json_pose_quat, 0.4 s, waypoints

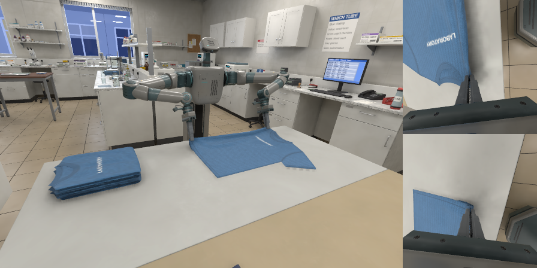R 516 -309 50, 40 1 -91, -91 0 -40, 4. L 514 314 50, 40 0 -92, -92 0 -40, 4. Base. Camera 1559 -745 555, -83 40 -38, 42 91 4
{"right": {"position": [0.516, -0.309, 0.050], "rotation": [0.148, -0.693, 0.691, -0.144], "gripper": 0.004}, "left": {"position": [0.514, 0.314, 0.050], "rotation": [0.143, -0.693, 0.691, -0.146], "gripper": 0.004}, "base": [0.000, 0.000, 0.000]}

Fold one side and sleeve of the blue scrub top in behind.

{"right": {"position": [0.498, -0.309, 0.030], "rotation": [0.138, -0.695, 0.692, -0.137]}, "left": {"position": [0.496, 0.314, 0.030], "rotation": [0.132, -0.696, 0.693, -0.138]}}
